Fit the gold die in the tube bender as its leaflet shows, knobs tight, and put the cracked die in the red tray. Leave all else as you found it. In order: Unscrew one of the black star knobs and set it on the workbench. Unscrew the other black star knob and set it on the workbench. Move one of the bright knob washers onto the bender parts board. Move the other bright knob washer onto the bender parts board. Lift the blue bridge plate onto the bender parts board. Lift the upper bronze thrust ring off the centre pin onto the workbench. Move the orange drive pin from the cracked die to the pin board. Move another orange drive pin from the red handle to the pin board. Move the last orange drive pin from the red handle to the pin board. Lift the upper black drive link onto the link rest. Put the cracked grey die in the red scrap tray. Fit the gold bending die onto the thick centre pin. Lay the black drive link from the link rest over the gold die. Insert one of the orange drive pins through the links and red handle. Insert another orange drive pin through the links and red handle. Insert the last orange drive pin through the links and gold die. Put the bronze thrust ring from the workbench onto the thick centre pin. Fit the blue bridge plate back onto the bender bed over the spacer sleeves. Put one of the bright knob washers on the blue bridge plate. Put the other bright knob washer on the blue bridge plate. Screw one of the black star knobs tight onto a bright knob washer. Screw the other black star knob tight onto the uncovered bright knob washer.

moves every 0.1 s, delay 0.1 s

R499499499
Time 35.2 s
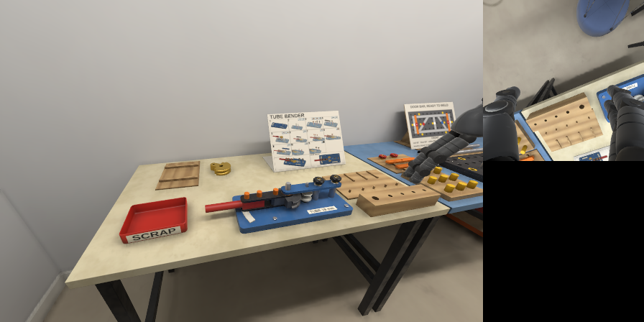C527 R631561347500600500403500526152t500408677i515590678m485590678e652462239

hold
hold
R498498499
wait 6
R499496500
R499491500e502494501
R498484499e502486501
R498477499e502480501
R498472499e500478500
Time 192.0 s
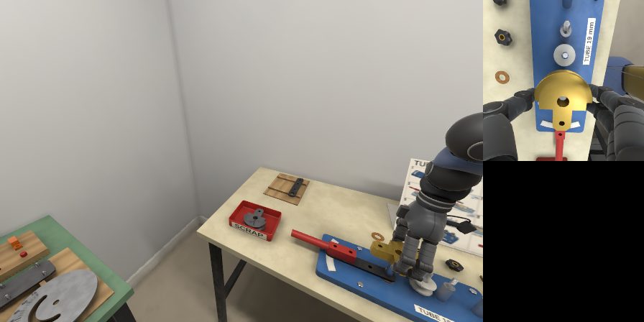C527 R609617336497600500450498413082t500443676i515548678m485547677e677503254

R498512499e500506505
R498516499e500507506
R499515500
R499511499
R499507499
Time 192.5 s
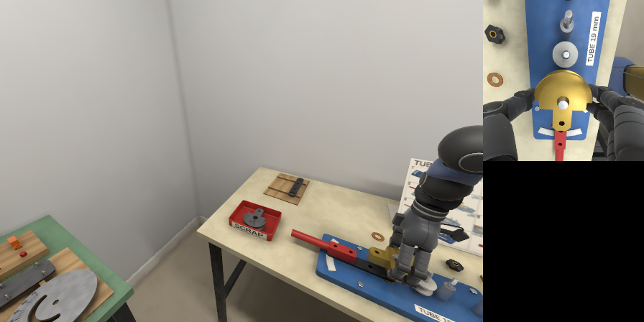C527 R609625336497600499450498413082t500443676i515548678m485547677e677505257

R499506499
R499506499
R498505499
R498504499
R499505499
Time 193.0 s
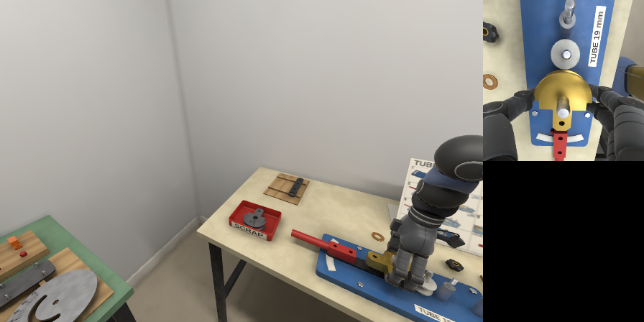C527 R609629336497600499450498413082t500443676i515548678m485547677e678508258

R499506499
R499506499
R499505499
hold
hold
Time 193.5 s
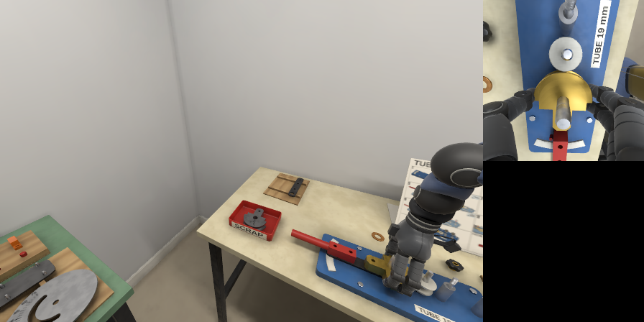C527 R609633336497600499450498413082t500443676i515548678m485547677e679510260

hold
R498499500t500522499i500481498m500480496
Rt500507500i500494500m500493499
Rt500499500i500501500m500501501
R499499499t500498500i500502500m500502501
Rt500497500i500503500m500503501
Rt500497500i500504500m500504500
Rt500488500i500516500m500515500
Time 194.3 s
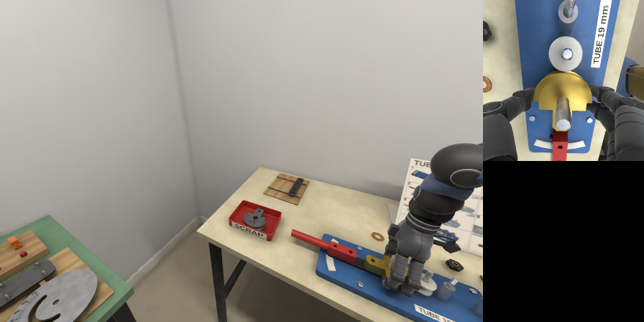C527 R609633336497600500450498413088t500440676i515550678m485550678e679510260

Ri500517500m500516500
Rt500495500i500512500
Rt500501500
hold
hold
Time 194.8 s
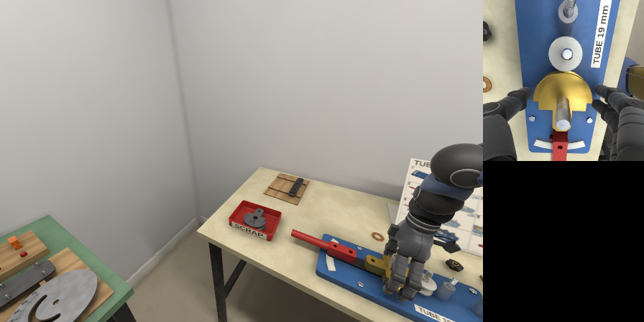C527 R609633336497600500450498413112t500432676i515567678m485566678e679510260

R499497500
R499489500e498494497
R499479499
R498473499
R497474500
R492477508499501499500
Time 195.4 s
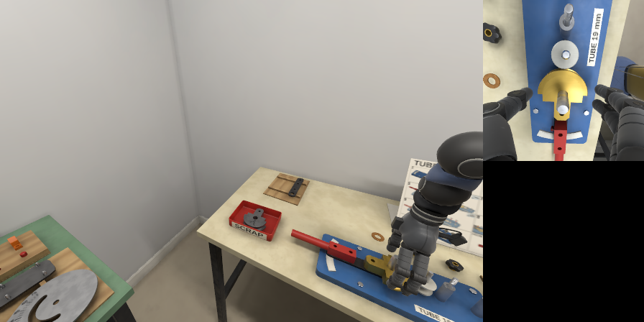C527 R609626336497600500450498413112t500432676i515567678m485567678e678507257

R484483519499503499500
R476492535500508500500e480488536
R471499548500513500500e474490548
R472503556500518500500e472495554
R475506559500523500500e473502553
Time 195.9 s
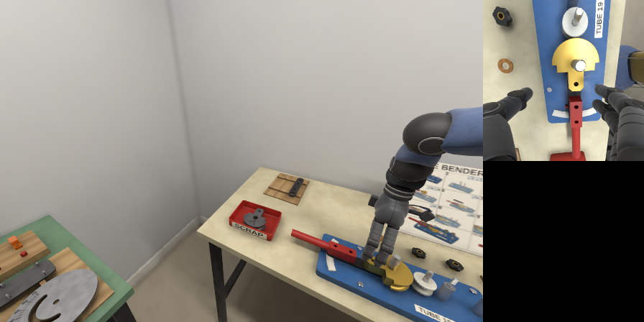C527 R599620352497600499438497421112t500432676i515567678m485567678e669499271

R479506560501527500500e474507550
R482506561501529500500e473511548
R484506562501531500500e473513546
R485506562501533499500e472515545
R487505562501533499500e471517544
